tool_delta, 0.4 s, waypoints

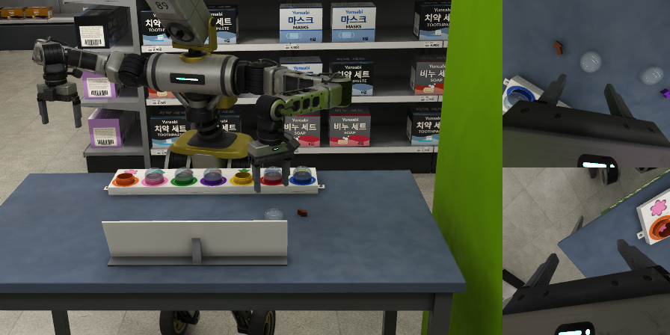R -595 606 1875, 0 100 0, 94 0 -35, 110. L 36 684 1547, 0 100 1, -90 1 -44, 72. Base. Camera 779, -1 38 92, 100 2 0

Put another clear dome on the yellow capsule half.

R500500500500500500500 L520504529500501500500
